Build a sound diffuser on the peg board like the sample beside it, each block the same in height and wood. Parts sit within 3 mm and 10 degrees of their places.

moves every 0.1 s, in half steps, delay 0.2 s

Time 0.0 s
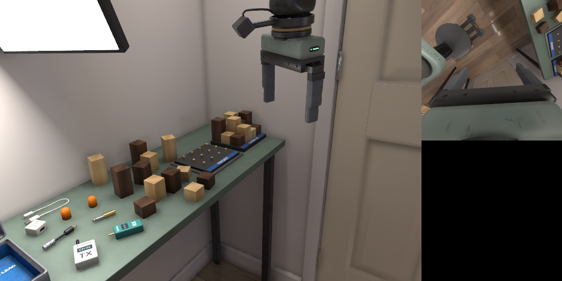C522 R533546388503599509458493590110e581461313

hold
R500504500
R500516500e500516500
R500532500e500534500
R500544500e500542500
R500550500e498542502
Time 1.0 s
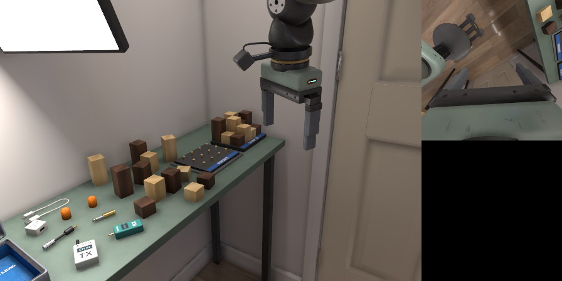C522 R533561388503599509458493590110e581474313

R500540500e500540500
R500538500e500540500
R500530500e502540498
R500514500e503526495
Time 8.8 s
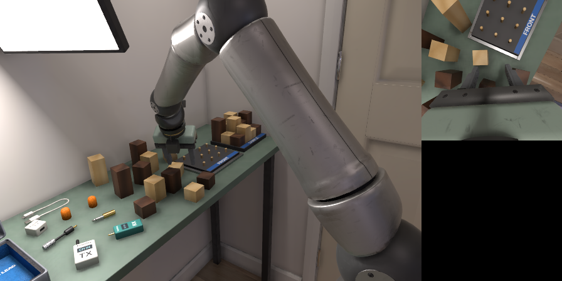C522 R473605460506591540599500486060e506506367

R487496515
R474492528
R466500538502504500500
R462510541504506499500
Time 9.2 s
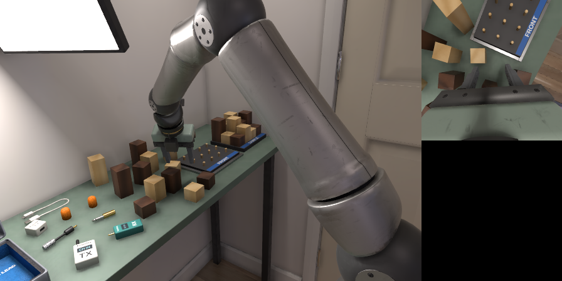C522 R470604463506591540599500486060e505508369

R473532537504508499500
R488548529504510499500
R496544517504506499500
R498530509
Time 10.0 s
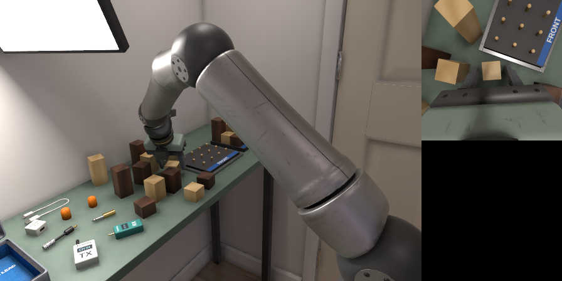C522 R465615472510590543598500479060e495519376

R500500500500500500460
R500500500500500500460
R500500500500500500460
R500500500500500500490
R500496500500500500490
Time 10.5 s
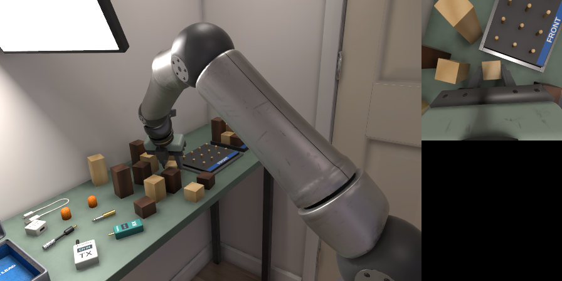C522 R465615472510590543598500479039e495519376

R500476500500502500490
R503456503500504500500
R526454515500512500500
R551464527500520500500
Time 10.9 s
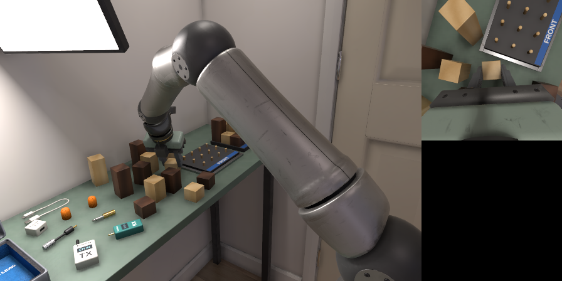C522 R465610472510590543598500478039e497518375

R570476538500524500500
R577488542500526500500
R581496543500526500500
R581496543502526500500
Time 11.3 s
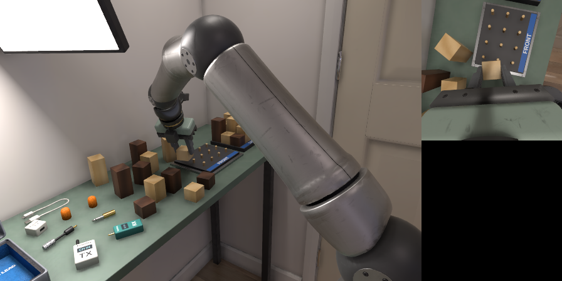C522 R479604480517590540592500461039e500517379

R579498542502524500500
R570500540500522500500
R558506532500516500500
R544508523500510500500
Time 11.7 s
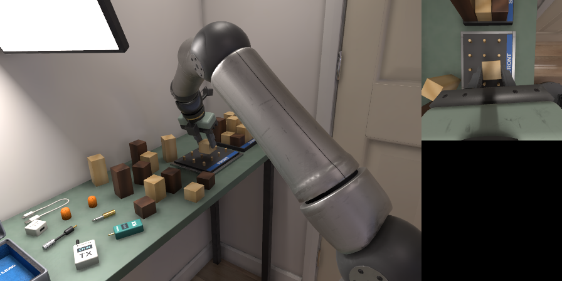C522 R496604490524590536583500444039e503520386

R523506513
hold
hold
hold
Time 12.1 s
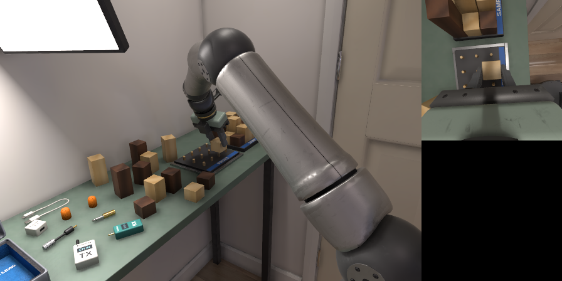C522 R502605493526590535581500441039e505522389

R502506498
R502514498
R500526498
R500534498
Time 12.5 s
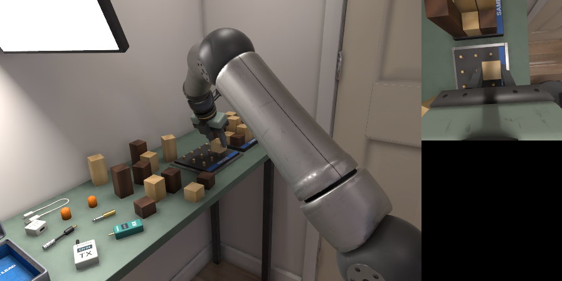C522 R502606493526590535581500441039e505522389

R500524500
R500510500
R500502500
hold
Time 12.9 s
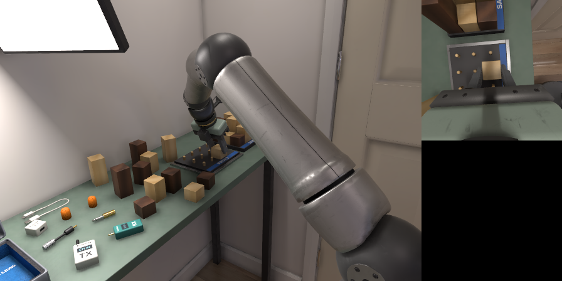C522 R502611493526590535581500441039e504524390

R500502500500500500521
hold
hold
hold
R500496498
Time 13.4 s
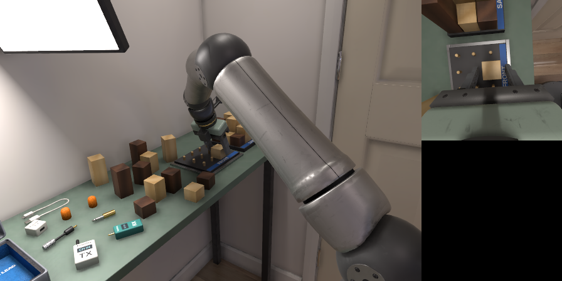C522 R502611493526590535581500441060e504524390

R497474495
R491452488
R485446469500496500500
R482454447498492500500
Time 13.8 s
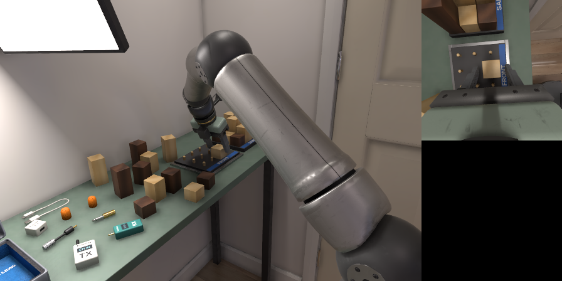C522 R501606491526590536581500441060e504521388

R480474427498490500500
R476496413498488500500
R475508405498488500500
R477510405497490503500
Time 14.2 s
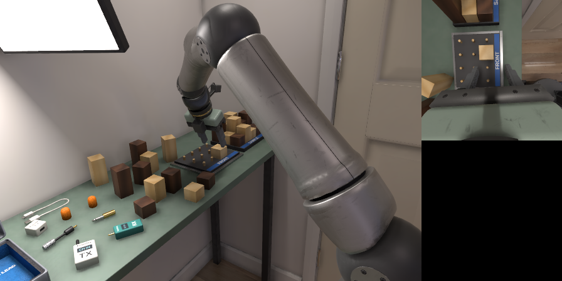C522 R496600476523590537585500447060e506510375

R478512409496490501500
R479514417498490500500
R483516432498492500500
R489516449
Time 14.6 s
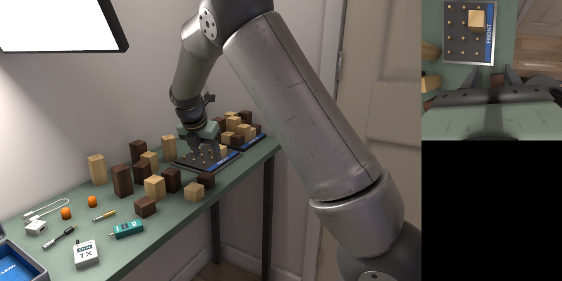C522 R492602458519591537589500454060e508504364

R494512473
hold
hold
hold
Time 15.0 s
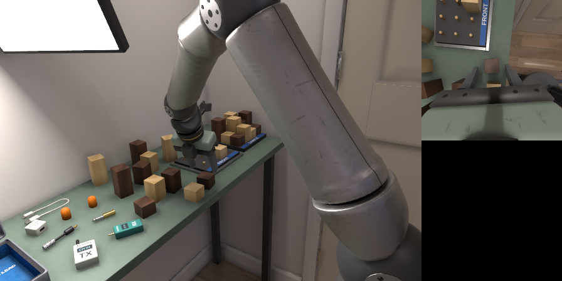C522 R490605449518591537590500456060e508501357

R501524506
R504544509500498500500
R505546511
R504536507
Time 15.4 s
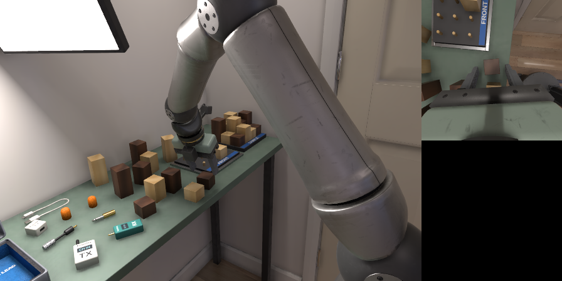C522 R491610450518591537590500456060e506503360

R501520504
hold
hold
R500500500
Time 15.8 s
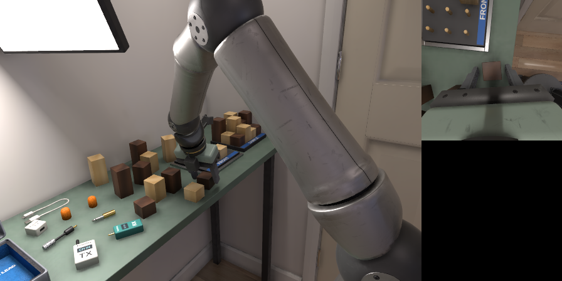C522 R491615451518591537590500457060e504505362

R500500500500500500460
R500500500500500500460
R500500500500500500460
R500500500500500500490
R500496502500500500490
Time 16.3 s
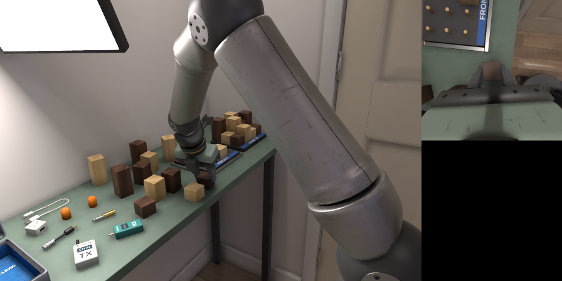C522 R491615451518591537590500457039e504505362

R505476511500500500490
R510454526500502500500
R518448551500506500500
R525452574500508500500
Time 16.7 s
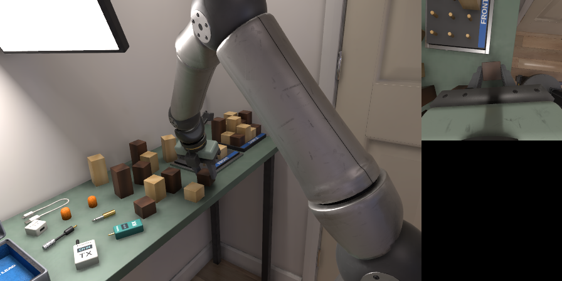C522 R492609454518591537590500456039e506504362

R531462592500510500500
R534470597500512500500
R535476601502510500500
R535480601502510500500
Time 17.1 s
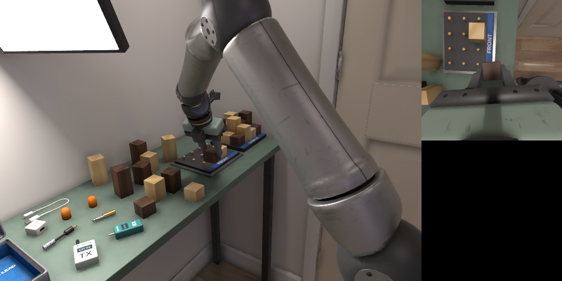C522 R498600473521592534586499449039e508508374

R534488597502510500500
R533494591500510500500
R526504572500508502500
R518516553
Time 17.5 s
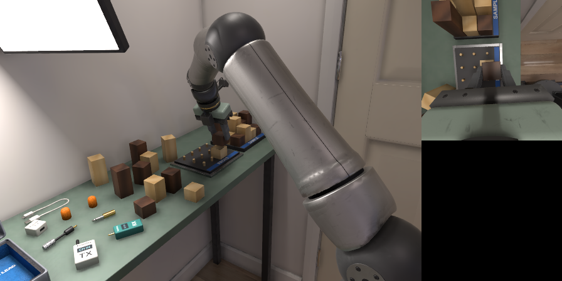C522 R506597494524591533582499442039e509519390

R508512527502500500500
hold
hold
R500500500
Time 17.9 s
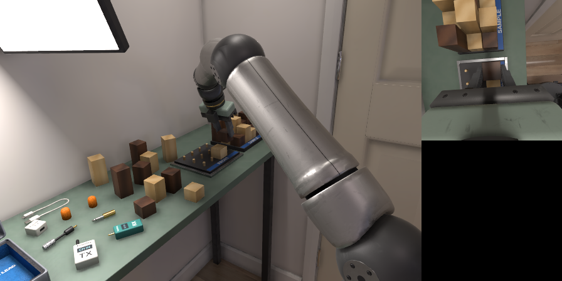C522 R508600501524591533581500441039e510525396

hold
R500506500
R500514500
R500528500
R500540500
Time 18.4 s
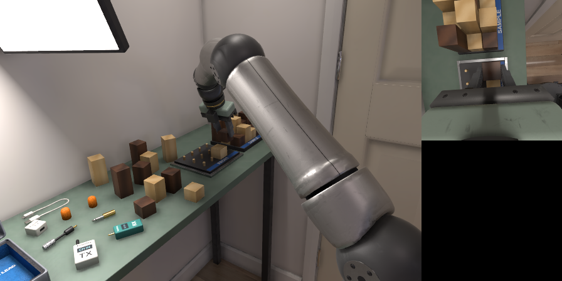C522 R508601501524591533581500441039e510525396

R500544500
R500540500
R500524500
hold
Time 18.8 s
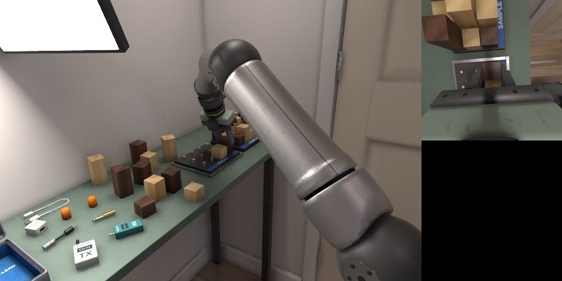C522 R508609501524591533581500441039e509528397

hold
R500502498500502500513
hold
R500500500500500500500
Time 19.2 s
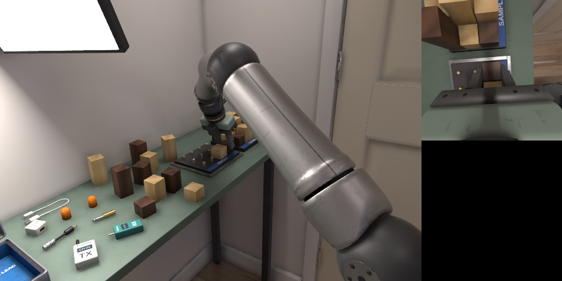C522 R508611501524591533581500441040e509529397

hold
R497486497500498500500
R492462490500496500500
R485444479500488500500
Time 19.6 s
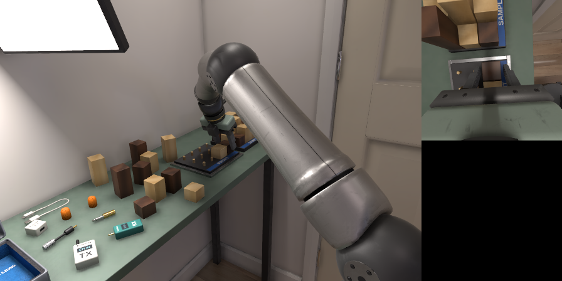C522 R508611501524591533581500441052e509528397

R477438468500476500500
R468442456500470500500
R459450444498466500500
R455462436498466500500
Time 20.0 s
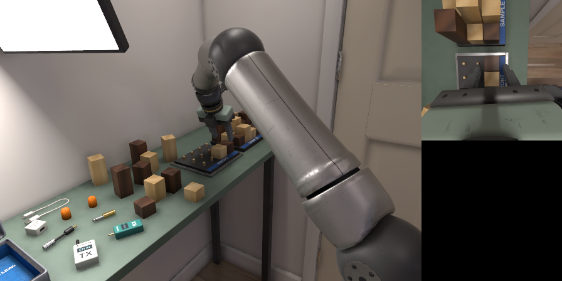C522 R504599496520591536588500452052e511517388

R452474431498466500500
R451484427498466500500
R451492427498466500500
R451498427498464500500
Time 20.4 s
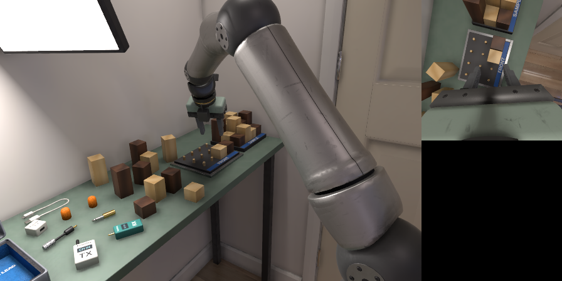C522 R494591481509592539597500477052e515505375

R450504425498464500500
R450508425498466500500
R450512425498466500500
R452514425498466500500
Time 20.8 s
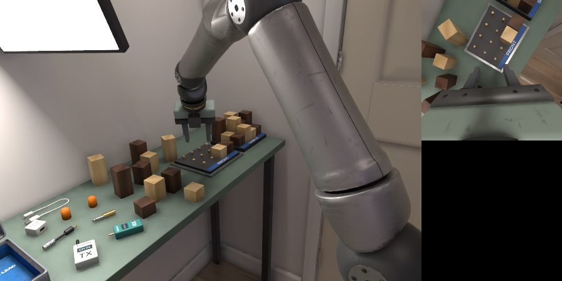C522 R483591464498592539600500504052e519499366

R450514425500466500500
R451516427500466500500
R452518425498466498500
R452518425498466498500
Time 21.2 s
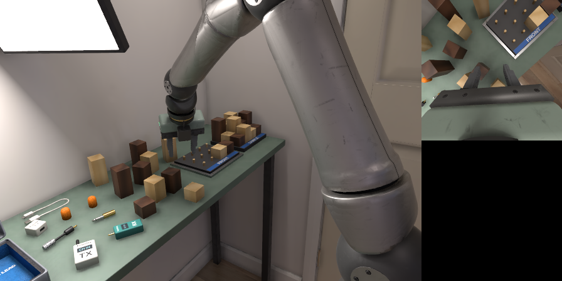C522 R472594447488592537595500531052e523495359

R451518427498464500500
R453522428498466500500
R456522432498468500500
R460524441498474500500
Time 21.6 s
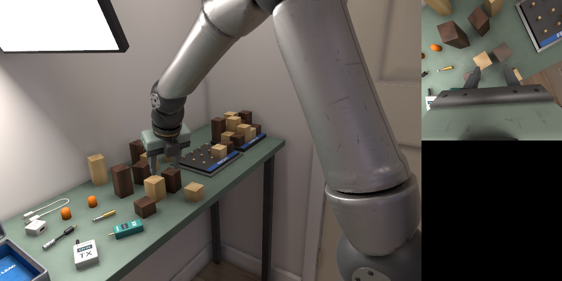C522 R462598430479592532584500555052e524493355

R468530456500482500500
R477524472500490500500
R491510488
hold
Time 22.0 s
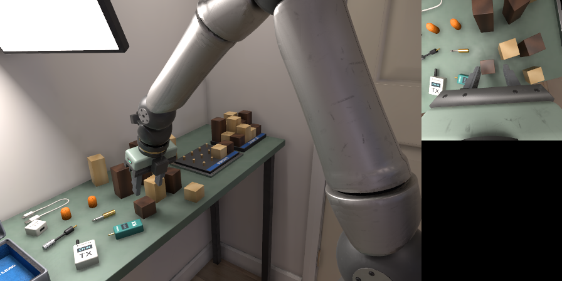C522 R454604419474593528573500569052e522494355

hold
hold
R497524505
R494546508
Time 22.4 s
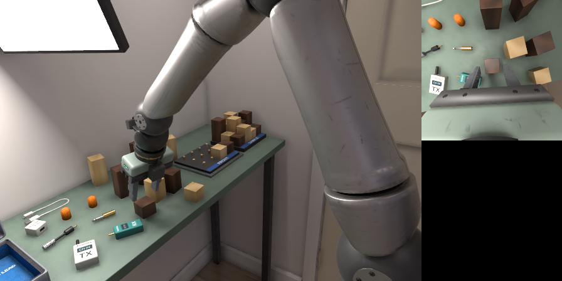C522 R453605418474593527572500569052e522494355

R494548508
R497536505
R499520504
hold
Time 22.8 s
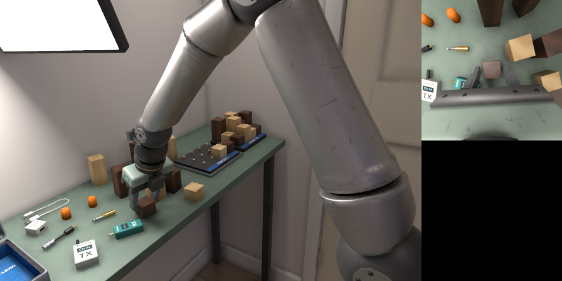C522 R452614419474593527572500569052e516498360

hold
hold
R500500500500500500460
R500500500500500500460
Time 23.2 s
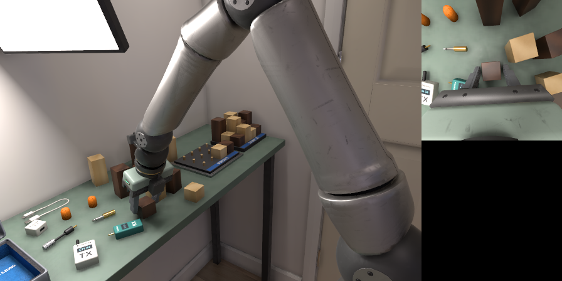C522 R452615420474593527572500569052e516498360

R500500500500500500461
hold
R500496500
R500474500
R500448500
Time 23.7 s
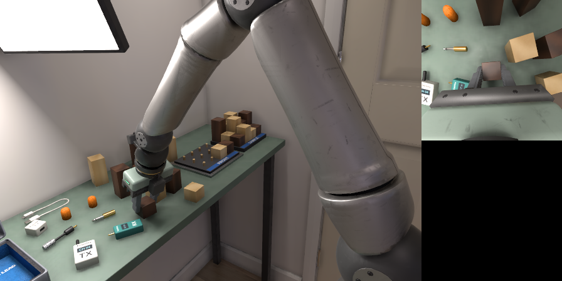C522 R452615419474593527572500569039e516498360

R500428500500498500500
R503420505500494500500
R522436532500494500500
R540462561500494500500
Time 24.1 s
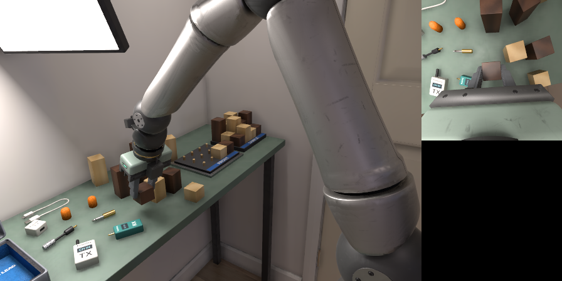C522 R452600420473593527571500571039e523494355

R550486577500494500500
R553498580500494500500
R553504580500494500500
R553506582500494500500
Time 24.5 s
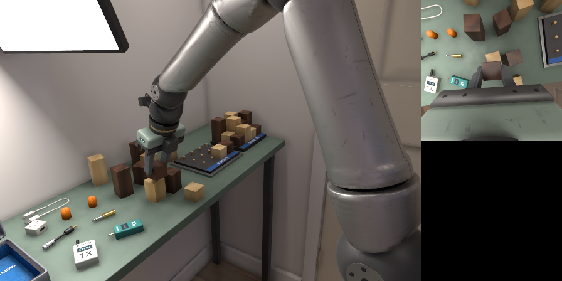C522 R462595435472593525568500574039e528494361

R553512580500494500500
R555514580500494500500
R552512578500494500500
R552514578502494500500
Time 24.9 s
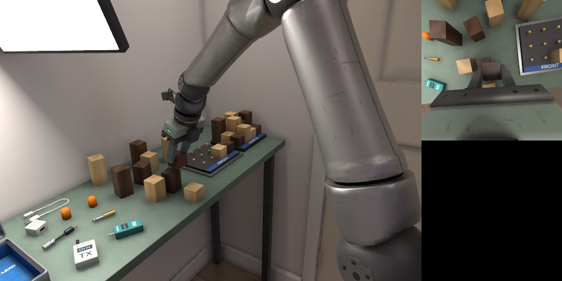C522 R474597454471593524564500577039e531498373

R550518577502494500500
R546522570500494500500
R537526553
R525528537500498500500
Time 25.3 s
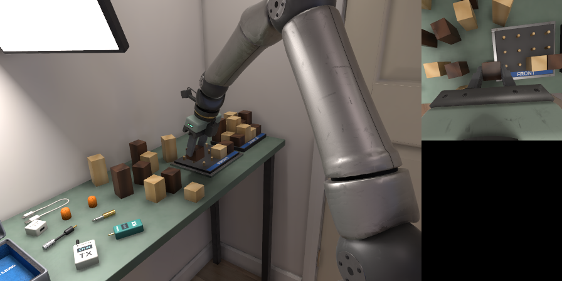C522 R485601471470593522560500580039e535504385

R513518520
hold
hold
hold
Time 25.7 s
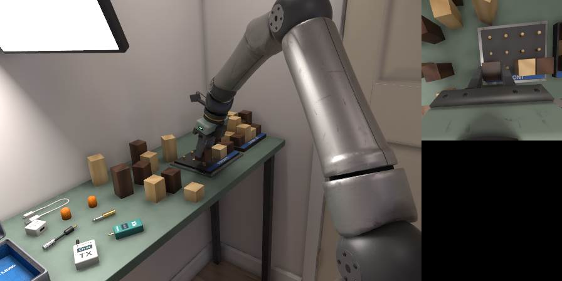C522 R488605476470593522559500581039e536507389

R500506500
R500512500
R500526500
R500534500
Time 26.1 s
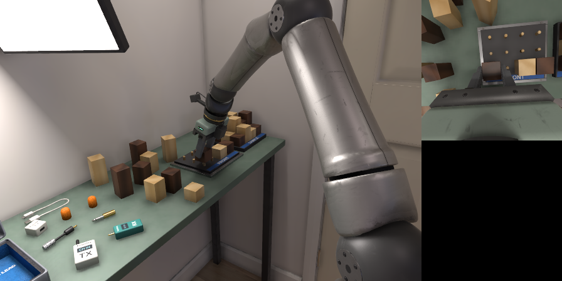C522 R488606476470593522559500581039e536508389

R500524500
R500508500
hold
hold
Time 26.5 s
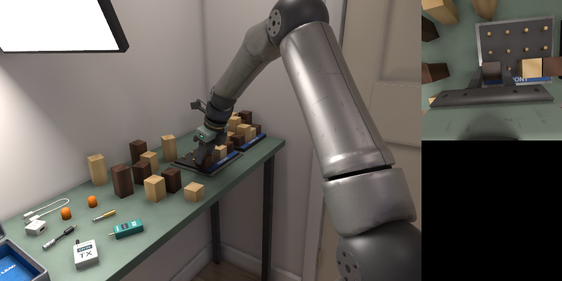C522 R488611476470593522559500581039e536510392

R500502500500500500521
hold
hold
hold
R504486499
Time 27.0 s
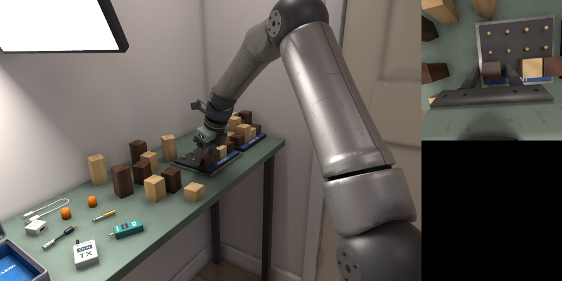C522 R488612476470593522559500581060e536510392

R507464496
R506448482
R504448462500498500500
R499462439500496500500
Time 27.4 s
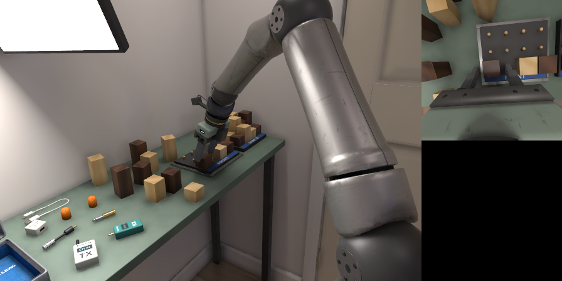C522 R489605474470593522559500581060e537506388

R490484420500496500500
R484500409500496500500
R485508407500496500500
R486512409500496500500
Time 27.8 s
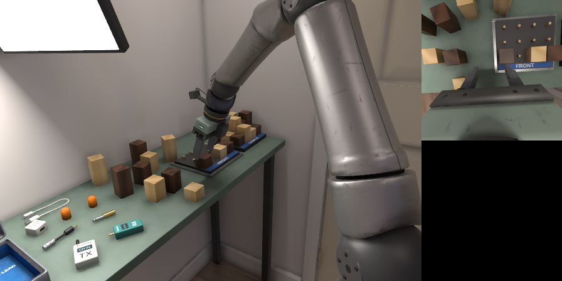C522 R488600458469593522557500582060e539498375

R485514413500496500500
R487516425
R489518441498498500500
R492514463
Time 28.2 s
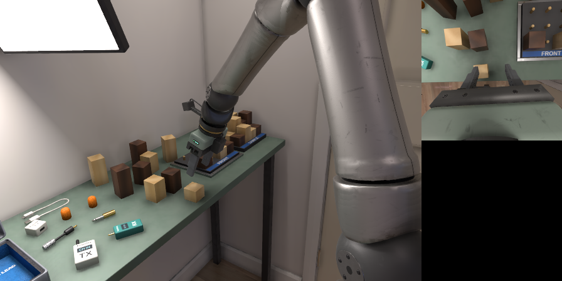C522 R485603439469593521555499584060e540493365

R497506486
hold
R500502500
hold
